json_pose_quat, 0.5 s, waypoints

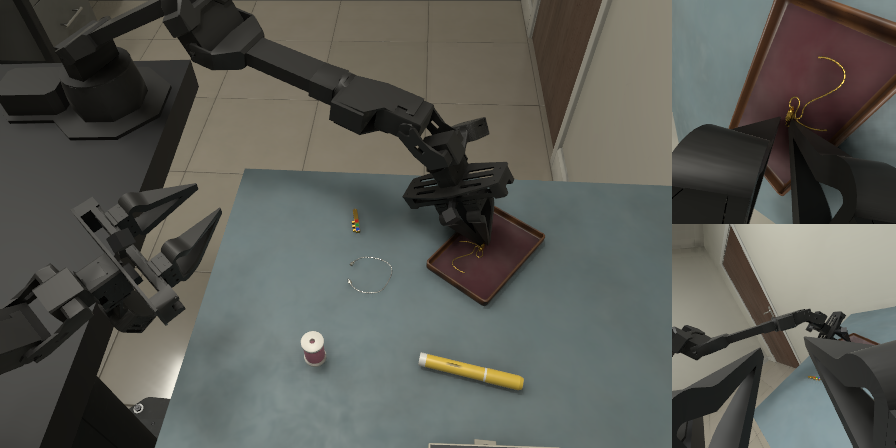R 364 56 216, 69 72 5, 72 -67 -18, 40. L 697 175 18, 50 -24 -83, -76 35 -55, 9. Camera 556 -312 633, -9 63 -77, 100 6 -7
{"right": {"position": [0.364, 0.056, 0.216], "rotation": [0.346, -0.655, -0.212, -0.638], "gripper": 0.040}, "left": {"position": [0.697, 0.175, 0.018], "rotation": [0.152, -0.517, 0.806, -0.244], "gripper": 0.009}}

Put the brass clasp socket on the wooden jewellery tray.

{"right": {"position": [0.365, 0.057, 0.216], "rotation": [0.346, -0.655, -0.212, -0.637]}, "left": {"position": [0.695, 0.177, 0.070], "rotation": [0.152, -0.520, 0.805, -0.242], "gripper": 0.050}}
